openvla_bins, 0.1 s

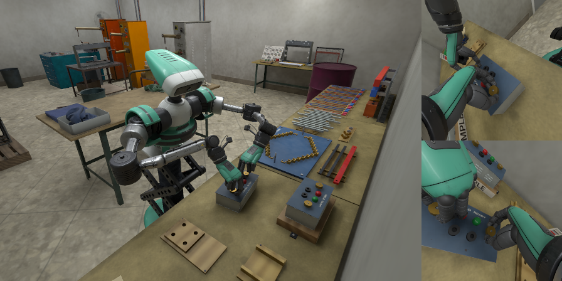R 92 203 964, 1 87 49, 77 31 -56, 20, tips 17 32 124, 24 65 125, 6 68 125, -9 40 60, -21 40 54. L 164 146 1060, 2 88 48, 77 -32 56, 20, tips 16 -31 124, 24 -67 125, 6 -67 125, -9 -41 58, -22 -41 52. Base. Camera 721, -1 -88 -48

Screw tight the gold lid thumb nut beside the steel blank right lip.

128 127 129 127 100 112 59 128 127 127 127 129 128 128 129 128 128 128 128 128 128 128 128 128 128 127 98 113 60 128 128 128 128 127 128 128 128 128 128 128 128 128 128 128 128 128 128
